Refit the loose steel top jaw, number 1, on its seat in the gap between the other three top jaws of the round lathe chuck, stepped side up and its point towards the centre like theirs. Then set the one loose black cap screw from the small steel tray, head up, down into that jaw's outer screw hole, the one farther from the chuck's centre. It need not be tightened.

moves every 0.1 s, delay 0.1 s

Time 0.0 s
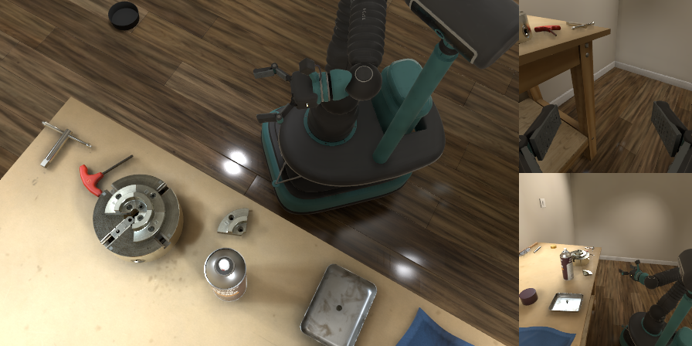C569 R502733387402517494493494600096e571722486

hold
R500497500
R500491500e500491500
R500484500e500482500
R500477500e500477500
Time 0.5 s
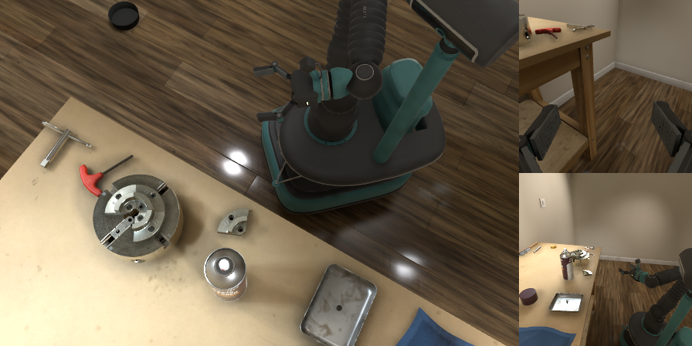C569 R502730387402517494493494600096e571721486

R500473500e500478500
R500473500e500479500
R500478500e500479500
R500480500e500479500
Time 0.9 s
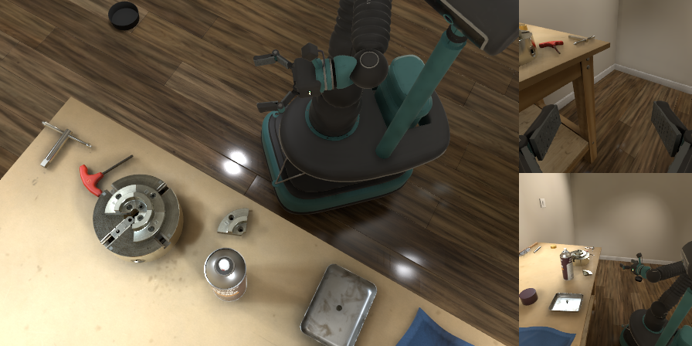C569 R502720387402517494493494600096e571712486

R500480500e500479500
R500481501e500479500
R500486501e500479500
R500493500
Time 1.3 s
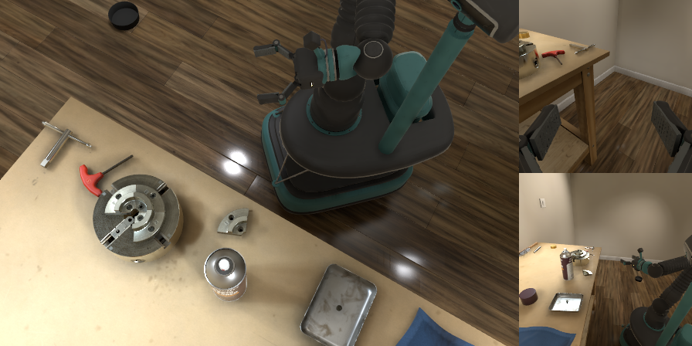C569 R503712387402517494493494600096e571703486

hold
R500500500
hold
hold
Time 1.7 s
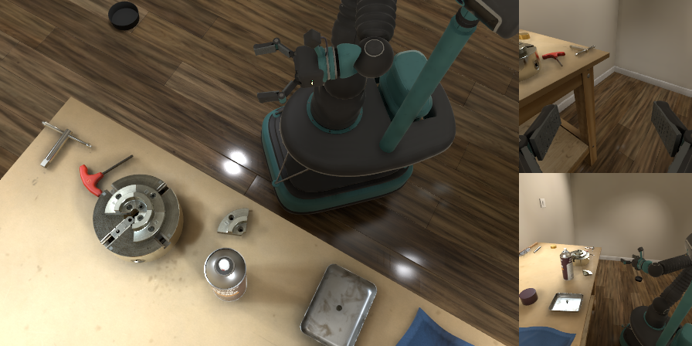C569 R503711387402517494493494600096e571700486

R499500490500499499500
R497500479500498498492
R495500466500498497500
R494499457500497496483
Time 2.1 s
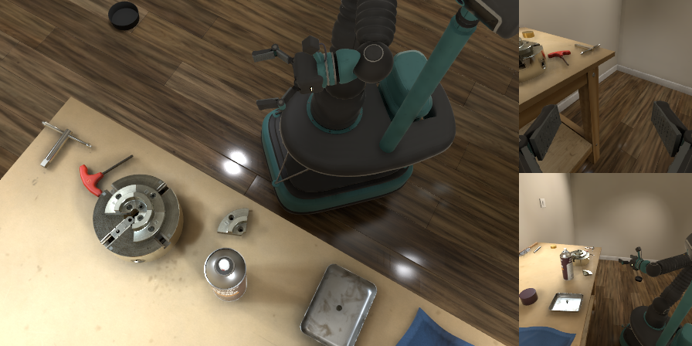C569 R502711381402519492491494599096e571698483

R494500450500496495500
R493501448500495494476
R493501447500495495500
R493501447499495495491
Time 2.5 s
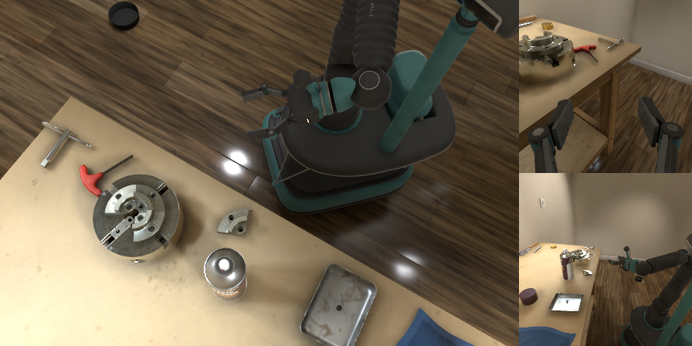C569 R499711360405527487485495599072e569691465

R493501447499495495500
R493501447499495495491
R493502447499495496500
R493502448499495496500
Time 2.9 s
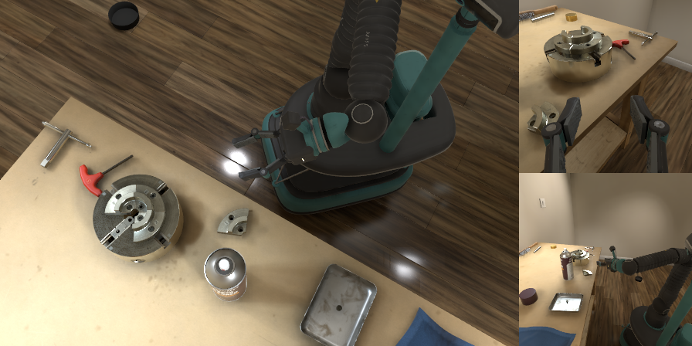C569 R497712338408534481479497598055e567688446

R494502453499496496500
R494501460499496497500
R496501470499497498500
R497501481499498499500
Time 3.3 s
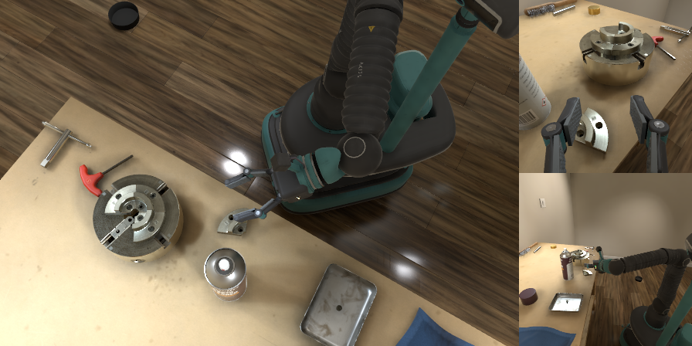C569 R494713319411538476474499597055e564687429

R499500490
hold
hold
hold
hold
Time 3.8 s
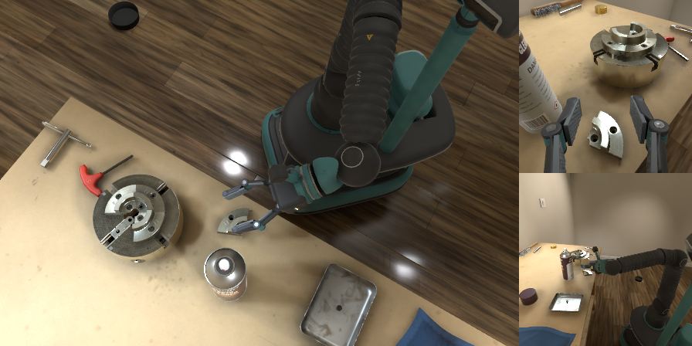C569 R494713315411539475473500596055e563688425

R503508500500499499477
R506515500500498499500
R506520500500497500500
R504521500
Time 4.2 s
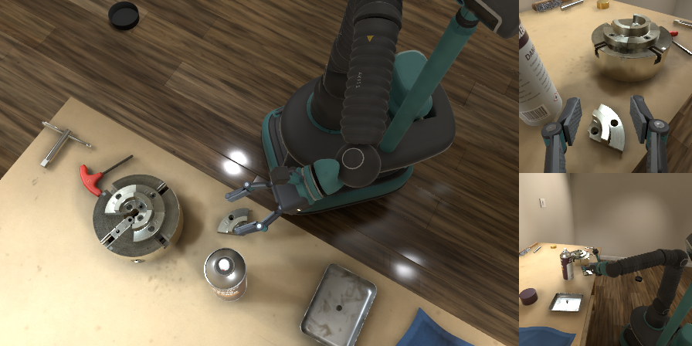C569 R495717315412539473471500596054e563688425

R502517500500499500475
R501510500
R500504501
hold
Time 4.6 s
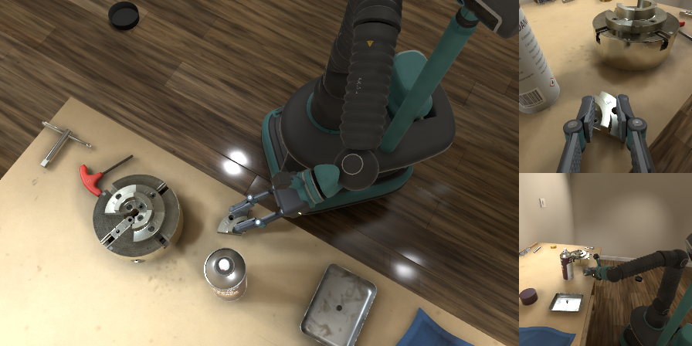C569 R496723315412539472469500595024e563688426

hold
R500499500500500500476
hold
R500500500
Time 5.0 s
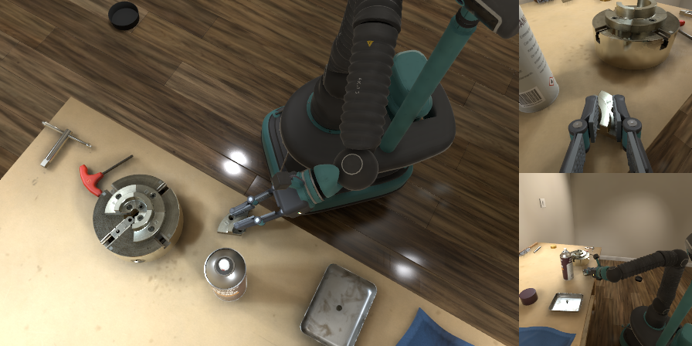C569 R496723315412539472469500595010e563688426

hold
hold
hold
R500494500
R499487500
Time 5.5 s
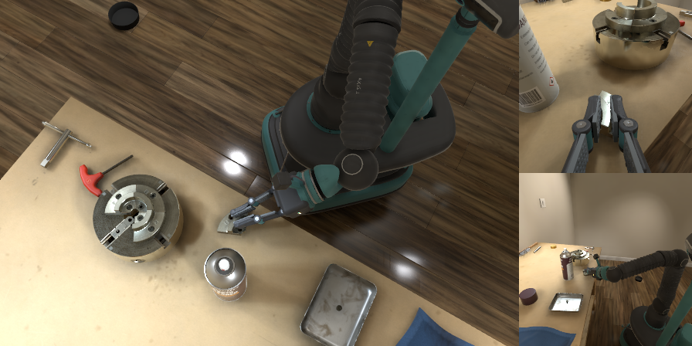C569 R496723315412539472469500595010e563688426

R493477498497497502500
R485471495493495505500
R479470493491492508500
R476472490490489510500
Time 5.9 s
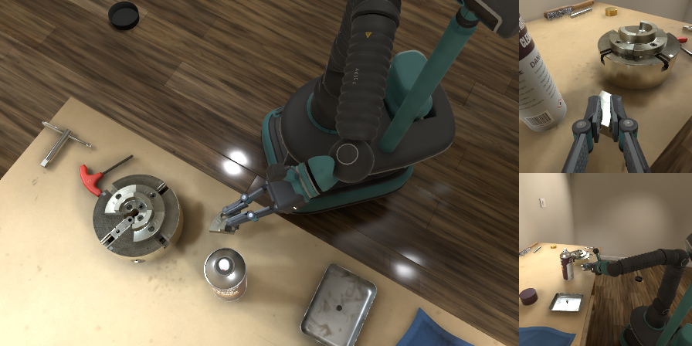C569 R492713314412534465465504593010e563688428

R475475490491486510500
R477478490492485509500
R481483491495483507500
R483489492497482506500
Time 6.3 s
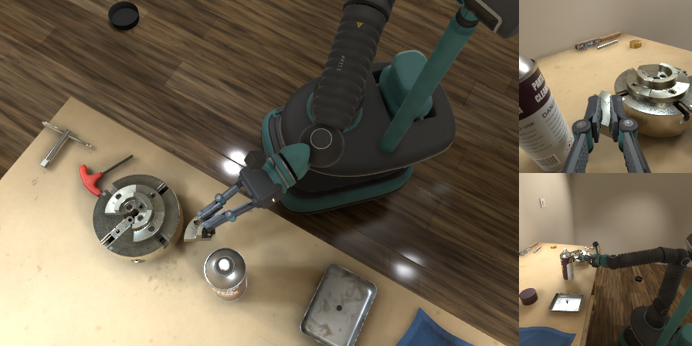C569 R482704309418517445446510584010e563687431

R484494494500482504500
R485499494502482502500
R485501495503481501500
R483503496505481501500
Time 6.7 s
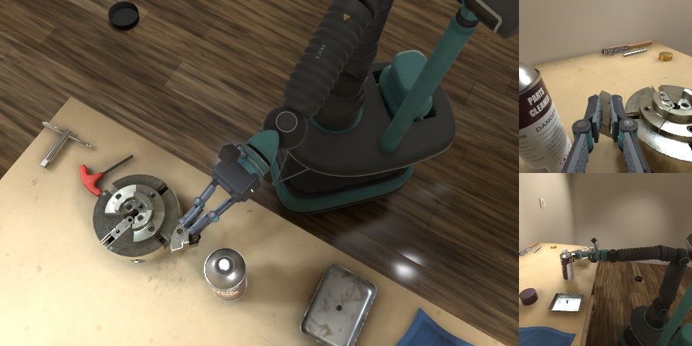C569 R475702306435514426426506567010e563687432

R481500497505482501500
R480496497504482502500
R478491498502482503500
R477486498500482504500
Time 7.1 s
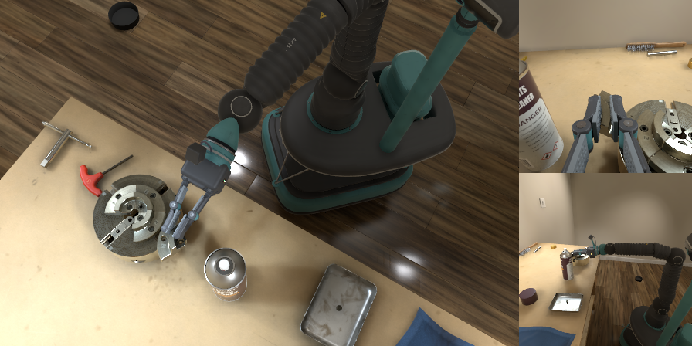C569 R467702304456519412411501545010e558688428

R477483499499482505500
R478483499498483506500
R479485501499483505500
R481489502501482504500
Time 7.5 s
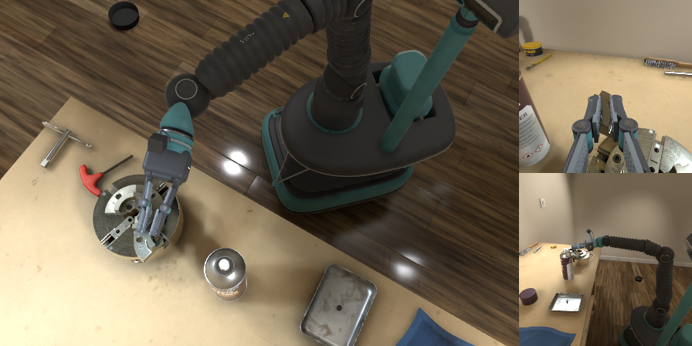C569 R458695304479516404402495520010e547690421

R482494504503482502500
R483500506505483500500
R482504507507484499500
R482507507509484499500
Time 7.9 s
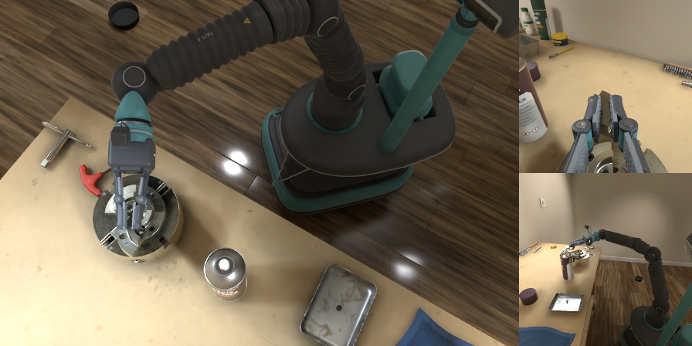C569 R450694306504522402400492495010e531695414

R481509508509484499500
R481510509508484499500
R484510508506485499500
R489509507504486500500
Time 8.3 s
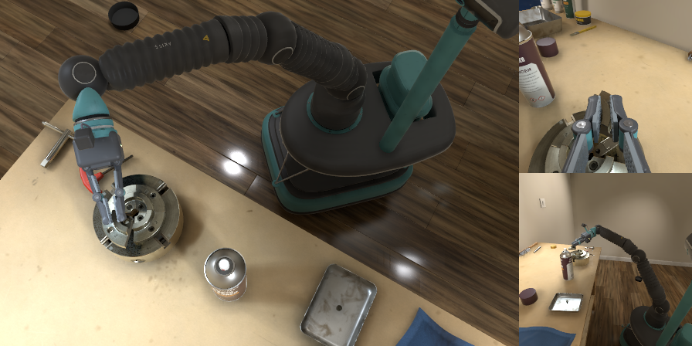C569 R442698309526534410404496471010e510708406

R495506506501489501500
R498504504499493501500
hold
R500500500500499500500
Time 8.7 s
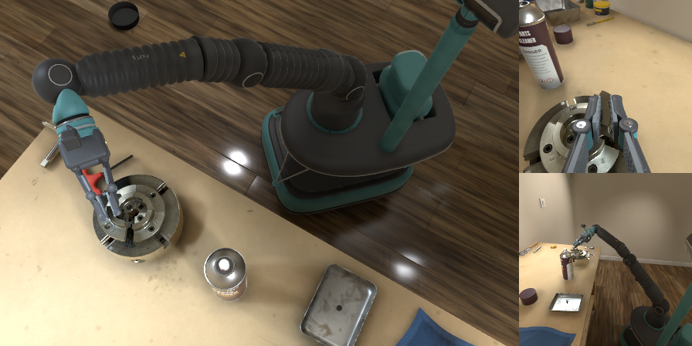C569 R440700312537536415409495459010e496722401

hold
hold
hold
hold
R501502500500499500500
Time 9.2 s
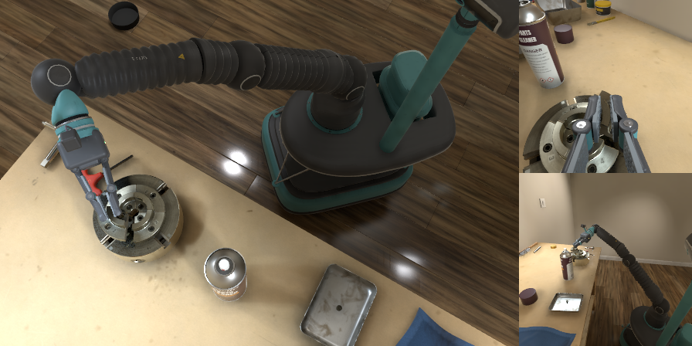C569 R440701312537537415409495458010e494724400

R502506499500498499500
R501511499501497499500
R500513500502497499500
R500513500
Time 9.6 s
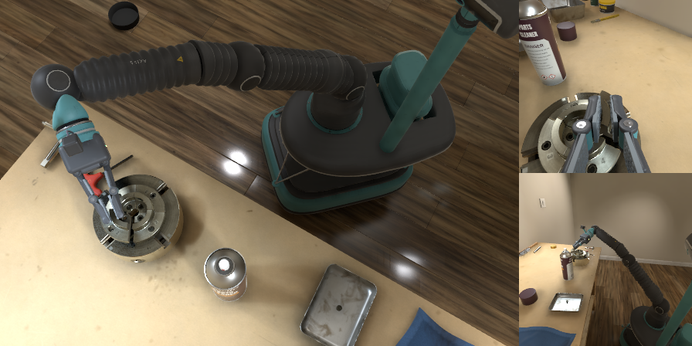C569 R440704311540538417411497455010e494724400

R502510501501499500500
R504505504
R503503504
R502501504
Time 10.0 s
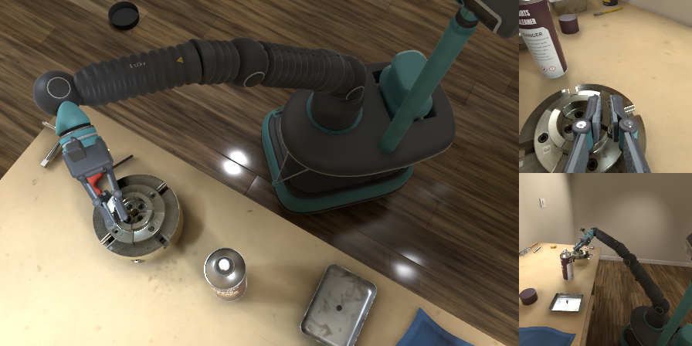C569 R441708312541538418411498454010e496722401

R502502501
R500503500
R499502498
hold
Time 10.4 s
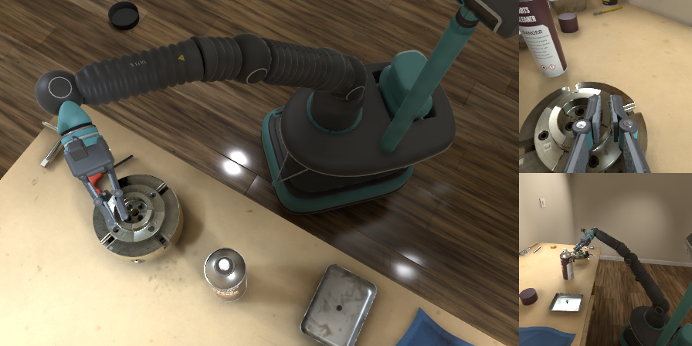C569 R441709312541539418411497454010e498720402

R500501500
hold
hold
hold
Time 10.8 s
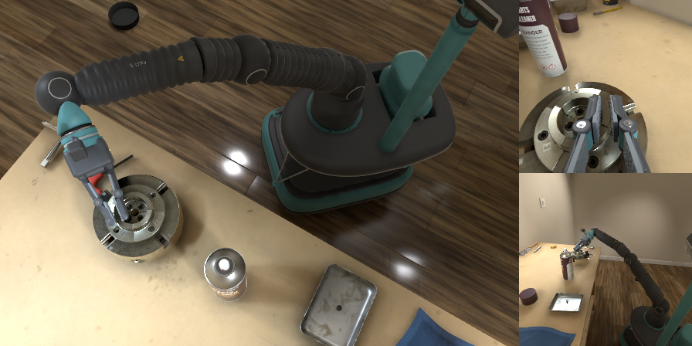C569 R441709312541539418411497454010e497720401

R500500500
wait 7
R500500500500500500512
hold
hold
hold
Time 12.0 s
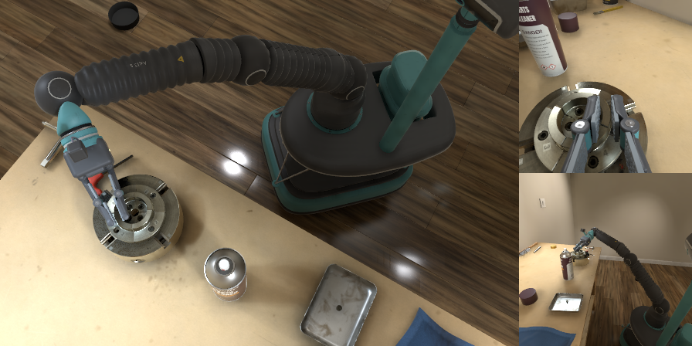C569 R441709312542539418411498454018e497720401

R500498500
R500493500
R502485499
R507475494498503500500
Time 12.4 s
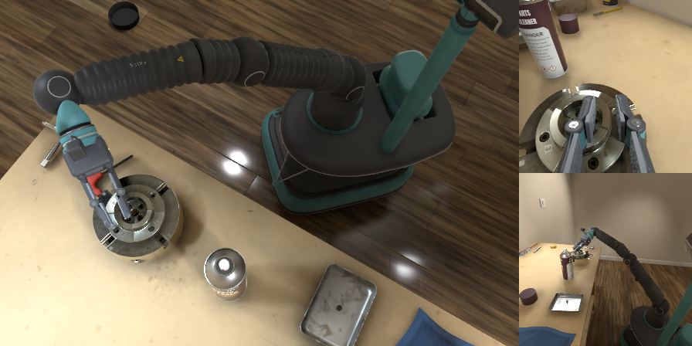C569 R441707312541539418411498454022e496721401

R514467487496507499512
R521460479493511499500
R523460471491513499500
R527460469489515500500
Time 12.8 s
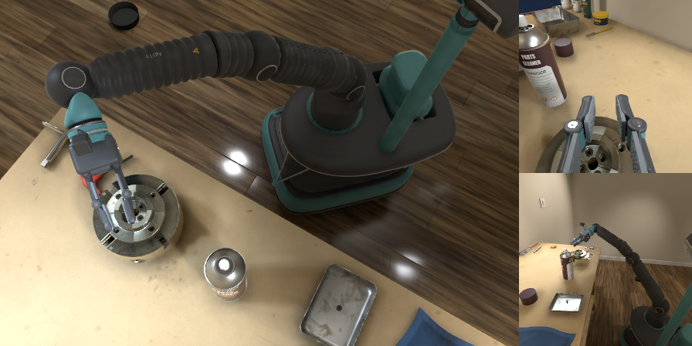C569 R447693305532532411407496464029e502716401

R529463469489516500500
R533465472488516500500
R534469475488516500500
R536472479488517501500
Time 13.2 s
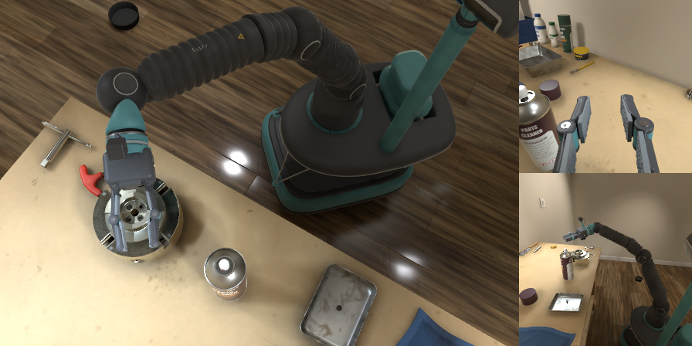C569 R460678293512517402401493486034e522702405

R538475482488517501500
R542479483488516501500
R545482484488516501500
R548486483489517500500
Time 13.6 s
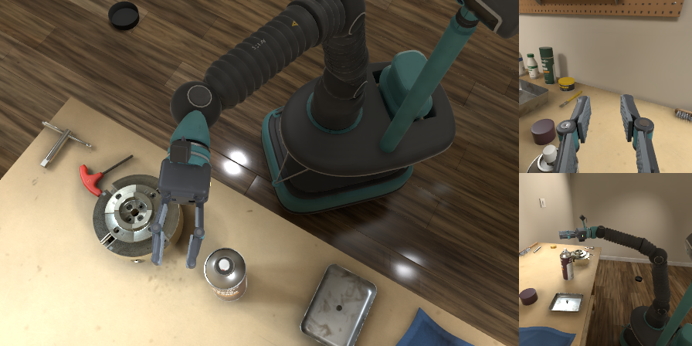C569 R477668285489499401401491511034e542693412

R549492481491517498500
R549502478496517496500
R545509478500516494500
R535512483503512494500
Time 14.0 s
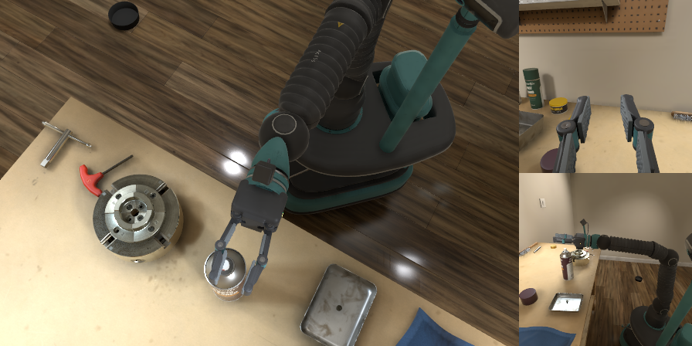C569 R497666277466491407406497535034e556689418

R524515488505509494500
R518516490507507494500
R519518489508506493500
R521524489510507491500
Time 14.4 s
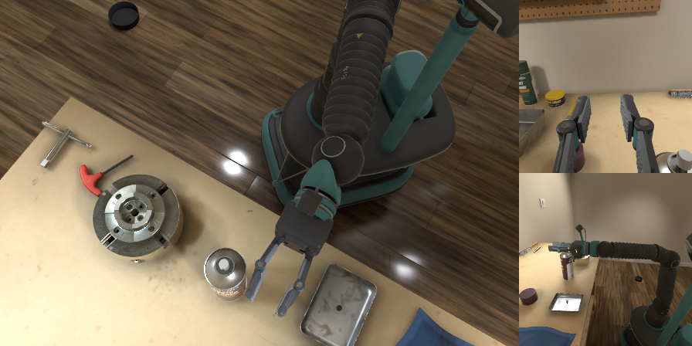C569 R508672271453502412412502547034e559690415

R524530491513507490500
R524532494515506489500
R523533497516505489500
R523533500516504489500
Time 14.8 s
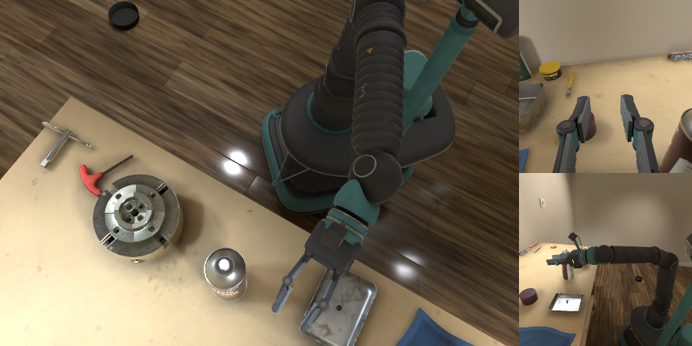C569 R518684268447525419417504556034e561691409

R523533502517503489500
R524531504517502489500
R525531505517502489500
R526530507516501489500
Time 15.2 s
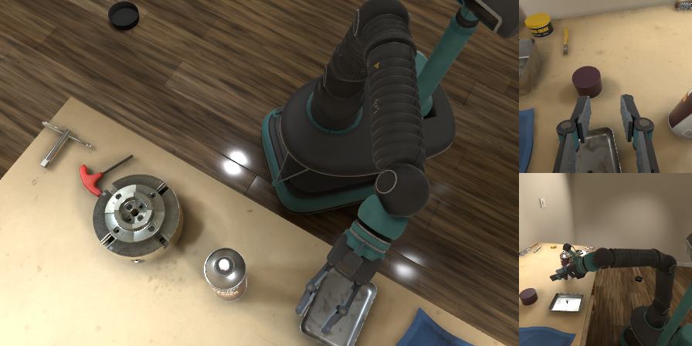C569 R528698269450552431420503560034e563692404

R525529508516500489500
R522527509515499490500
R519524508512499492500
R513519506508499495500
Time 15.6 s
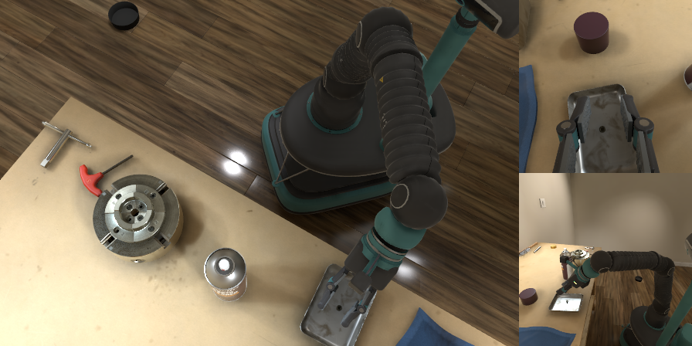C569 R538710273459572444420501560034e564694399

R507513504505500497500
R502506502
R500502501
hold
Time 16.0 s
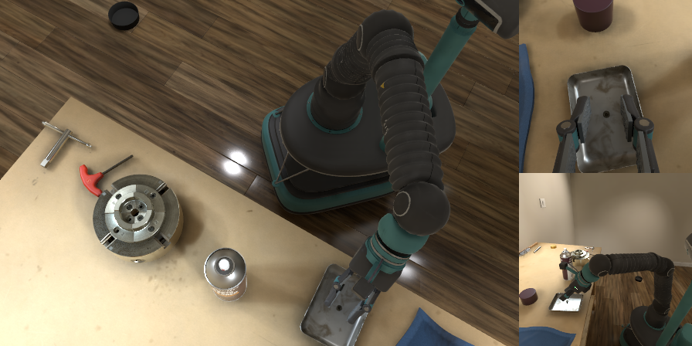C569 R541715274462577449420500560034e564695397

hold
R499506500500500500490
R499513499
R499517499
R500516500
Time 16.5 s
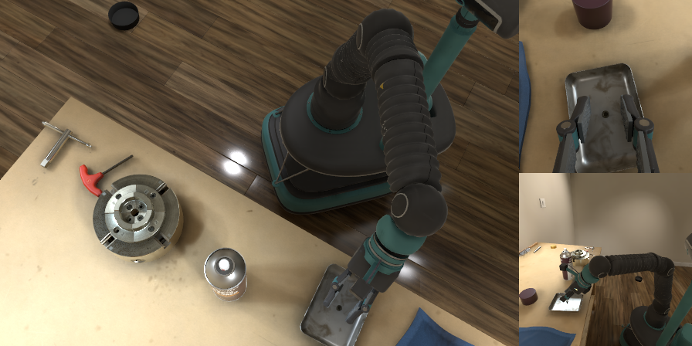C569 R541718274462577449420500560034e564694398

R500512501500499500489
R500508500
R500504500500500500500
hold
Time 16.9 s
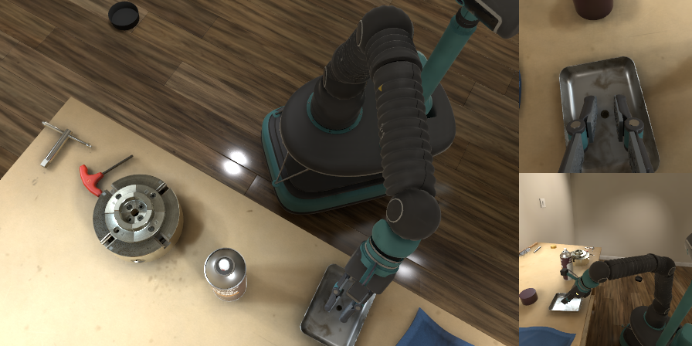C569 R541723274462577448419500559019e564694399

hold
R500499500500500500481
hold
hold
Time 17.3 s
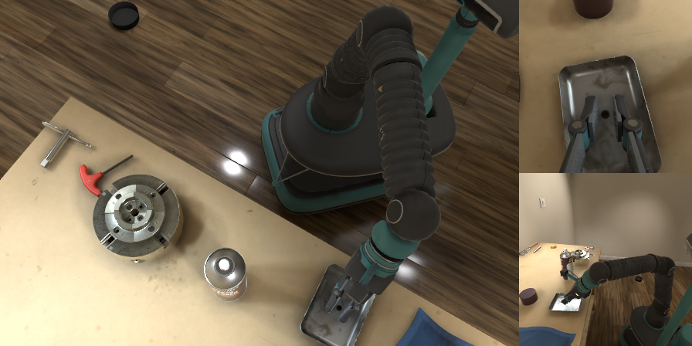C569 R541723274462577449420500560011e564694399

hold
hold
hold
R500493501
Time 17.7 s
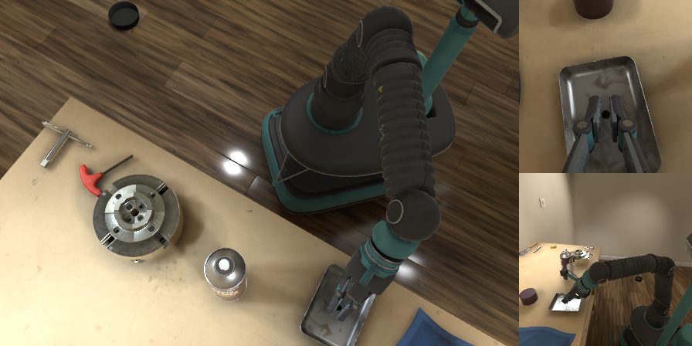C569 R541723274462577449420500560009e564694399

R498485502
R492478508500501500500
R483475516501502500500
R472474528502503500500
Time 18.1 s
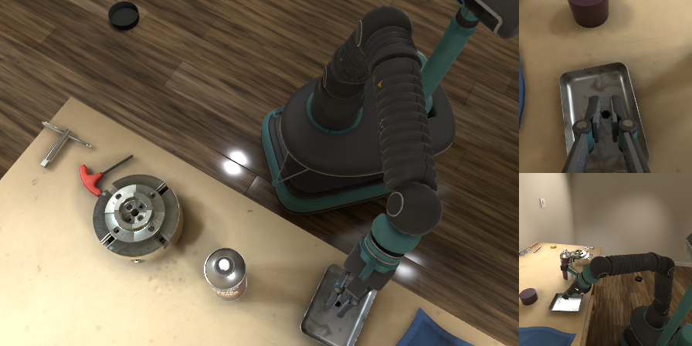C569 R538717276461577449420500560009e564694399

R465477535502504499500
R462480539502505499500
R462483539502505499500
R461484539502505500500
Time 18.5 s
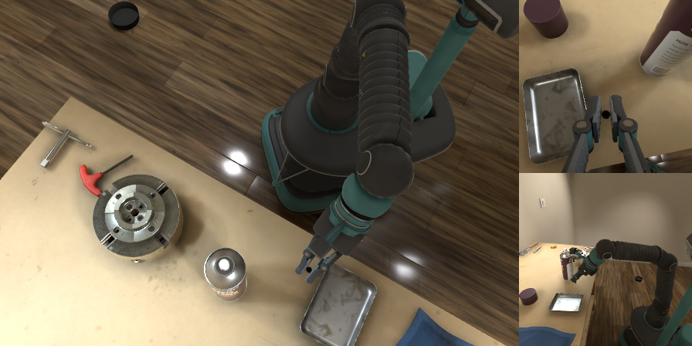C569 R524708290460579453424499565009e561691407

R459484539502504500500
R458483535501504500500
R455482531500504501500
R452483525499504502500
